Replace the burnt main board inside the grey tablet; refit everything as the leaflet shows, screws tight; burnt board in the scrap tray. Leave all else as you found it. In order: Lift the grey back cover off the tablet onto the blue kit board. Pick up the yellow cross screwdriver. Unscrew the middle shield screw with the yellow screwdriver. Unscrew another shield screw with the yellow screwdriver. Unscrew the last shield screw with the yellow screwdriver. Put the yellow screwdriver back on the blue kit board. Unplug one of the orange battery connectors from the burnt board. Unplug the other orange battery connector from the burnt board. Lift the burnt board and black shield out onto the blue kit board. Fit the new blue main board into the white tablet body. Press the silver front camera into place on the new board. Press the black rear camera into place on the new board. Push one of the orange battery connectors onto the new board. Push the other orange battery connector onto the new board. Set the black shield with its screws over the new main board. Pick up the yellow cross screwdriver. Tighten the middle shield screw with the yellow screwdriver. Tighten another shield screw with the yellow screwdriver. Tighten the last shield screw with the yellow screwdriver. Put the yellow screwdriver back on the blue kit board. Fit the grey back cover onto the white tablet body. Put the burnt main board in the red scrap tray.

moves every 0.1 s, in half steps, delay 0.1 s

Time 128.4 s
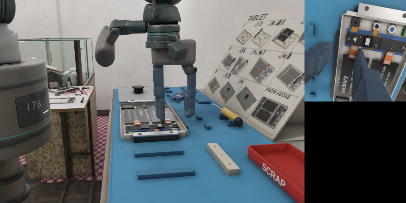C515 R502545375503600500400503499040e440412407

R486490497500490500500
R488492497500492500500
hold
hold
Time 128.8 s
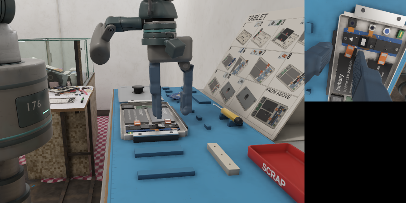C515 R500543374503600500400503494040e439411406

hold
R514504499500506502500
R528510496500510506500
R524512496
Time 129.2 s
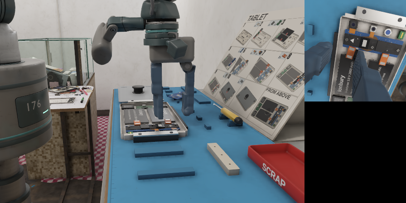C515 R502544374502600500400502497040e440411406

R508508499
hold
hold
R494500506500494500500
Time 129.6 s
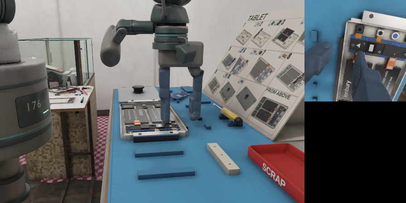C515 R504545373500600500400500499040e443415406

R493500509500488500500
R491500513500484500500
R491500513500482500500
R491500515500482500500
